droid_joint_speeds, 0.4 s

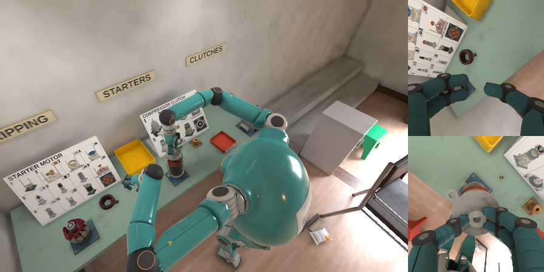R joints 119 24 -70 81 -81 97 -37, 447 88 244, 3 -2 -100, 51 -86 3, 18, tips 0 -18 144, 12 17 146, -12 17 146. L joints 82 107 -54 139 -107 74 -98, 444 353 241, 55 15 -82, -77 -30 -57, 20, tips 0 19 130, 12 -18 131, -12 -18 131. Torso joints 440. Base. Camera -79 554 1087, 39 -56 -73, -82 -58 0

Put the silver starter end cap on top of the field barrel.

[-0.08, -0.03, -0.05, 0.02, -0.06, -0.07, 0.01, 0.98, 0.000, 0.000, 0.000, 0.000, 0.000, 0.000, 0.000, 0.000, 0.000, 0.00, 0.01, 0.00, 0.00, 0.00, -0.01, 0.00, 0.84, 0.000, 0.000, 0.000, 0.000, 0.000, 0.000, 0.000, 0.000, 0.000, 0.000, 0.000, 0.000, 0.000]
